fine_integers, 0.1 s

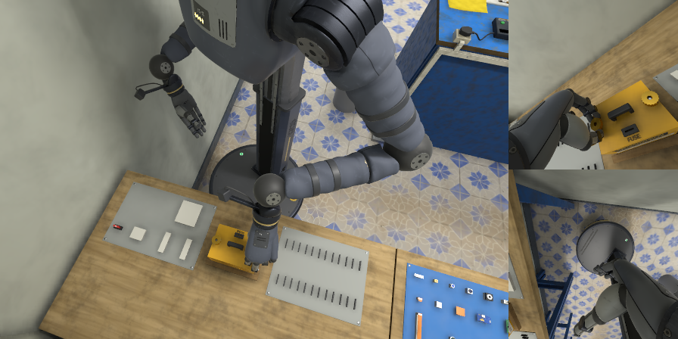R 175 -112 71, 9 92 -37, -8 -36 -93, 96, tips 15 -12 123, 21 106 124, 4 106 125, -13 107 122, -28 104 102. L 342 310 102, 0 0 -100, -85 -53 0, 19, tips 15 -27 125, 24 -61 125, 7 -62 125, -10 -40 66, -22 -39 59. Base. Camera 424 392 847, -31 -30 -90, -68 73 -1
17482,-11233,7078,-19447,1431,-334,9600,1495,-1202,12307,2111,10565,12424,395,10633,12532,-1255,10668,12163,-2814,10436,10223,34223,30979,10175,27512,-15149,7,1910,1514,-2742,12455,2361,-6140,12540,656,-6166,12523,-977,-4003,6579,-2161,-3921,5946,0,0,0

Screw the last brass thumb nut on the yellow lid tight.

17454,-11238,7084,-19447,1429,-336,9600,1492,-1200,12307,2112,10562,12425,393,10631,12533,-1256,10666,12164,-2815,10434,10224,34152,30933,10160,26536,-16800,7,212,1614,-4342,12054,2261,-5740,12440,556,-5766,12323,-977,-4003,6279,-2061,-3921,5746,-4,5,2
